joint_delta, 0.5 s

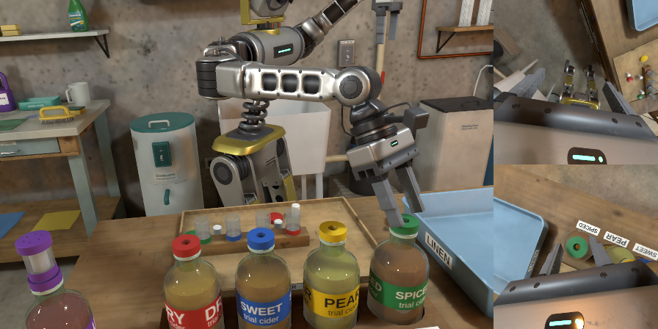R joints 91 57 -91 59 -98 63 19, 612 -500 225, 47 -13 -88, -26 -96 0, 51. L joints 136 33 -105 97 -51 97 -119, 382 128 427, 0 0 -100, 0 -100 0, 110. Torso joints 469. Base. Camera 717 -1050 529, -55 74 -38, 82 57 -5

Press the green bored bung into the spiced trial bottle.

R505494502490503510489472 B500500500
